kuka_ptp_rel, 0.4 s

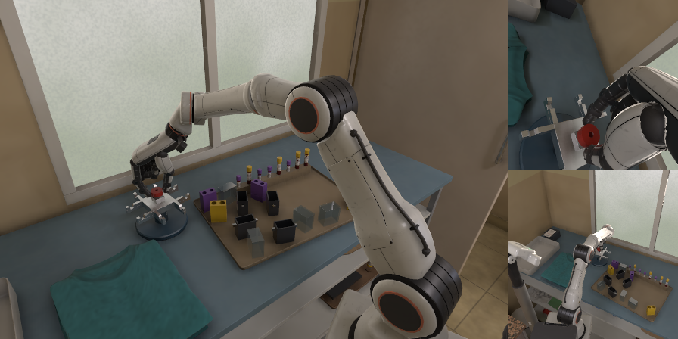R joints 16 35 76 20 53 -79, 781 -97 136, 1 -3 -100, 87 49 0, 12, tips 9 43 177, 32 90 178, 9 63 98, -14 58 88, -31 58 80. Torso joints 512. Base. Camera 121 467 709, 42 -74 -52, -87 -50 1

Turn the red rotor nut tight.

PTP_REL {A1 0.00, A2 -0.04, A3 0.05, A4 0.02, A5 -0.02, A6 -0.01}
GRIP(0.0)
SET_thumb({thumb_x 2.7, thumb_y -12.5, thumb_z 2.1})
SET_index({index_x -5.8, index_y 13.1, index_z 3.2})
